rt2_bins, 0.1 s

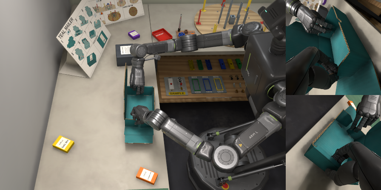R 603 -132 796, 8 -6 -100, -2 100 -6, 4, tips 21 37 124, 23 57 123, 5 55 124, -10 43 56, -22 41 51. L 624 78 806, 45 -6 -89, -8 99 -10, 0, tips 14 -40 124, 23 -50 125, 5 -54 125, -10 -43 55, -22 -42 51. Base. Camera 663 887 1922, -5 -66 -75, -100 5 2

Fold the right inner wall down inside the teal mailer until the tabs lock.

0 128 128 128 128 128 128 241 128 127 127 128 129 127 128 129 127 128 128 128 128 128 128 128 128 128 128 128 128 255 128 128 128 128 128 128 128 128 128 128 128 128 128 128 128 128 128 128
